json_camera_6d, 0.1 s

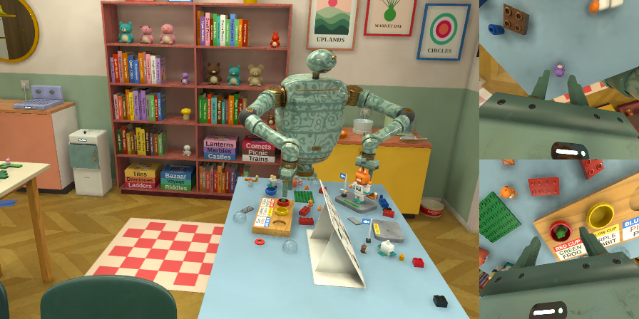R 221 146 1762, -3 94 34, -37 30 -88, 76. L 671 109 2040, -2 94 33, -69 -25 68, 36. Base. Camera 1590, 2 -94 -33
{"right": {"position": [0.221, 0.146, 1.762], "rotation": [0.927, 0.148, -0.345, -0.375, 0.302, -0.877], "gripper": 0.076}, "left": {"position": [0.671, 0.109, 2.040], "rotation": [-0.721, 0.219, -0.658, -0.693, -0.249, 0.677], "gripper": 0.036}, "base": [0.000, 0.000, 0.000]}

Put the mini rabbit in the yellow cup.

{"right": {"position": [0.221, 0.146, 1.762], "rotation": [0.927, 0.148, -0.345, -0.375, 0.301, -0.877], "gripper": 0.076}, "left": {"position": [0.671, 0.119, 2.043], "rotation": [-0.709, 0.219, -0.670, -0.705, -0.242, 0.667], "gripper": 0.036}, "base": [0.000, 0.000, 0.000]}
